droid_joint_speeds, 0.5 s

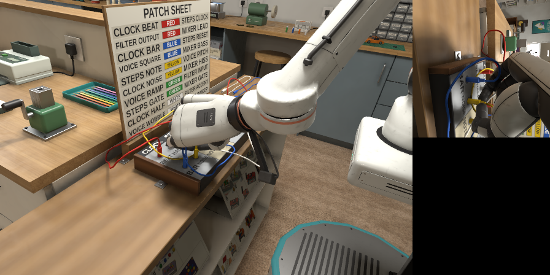R joints -58 27 111 -95 62 54, 524 348 62, 35 -60 -72, 87 49 1, 0, tips 23 55 153, 26 77 155, 9 64 89, -14 61 80, -31 59 72. Torso joints 459. Base. Camera 245 830 421, 40 -76 -51, -87 -50 6

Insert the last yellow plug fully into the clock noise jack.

[0.00, -0.02, 0.00, 0.01, 0.00, -0.02, 0.96, -0.005, -0.049, 0.020, -0.009, 0.053, 0.020, 0.000, -0.002, 0.030, 0.000, -0.007, 0.025, 0.000, -0.006, 0.018, 0.000, 0.000, 0.000, 0.000]
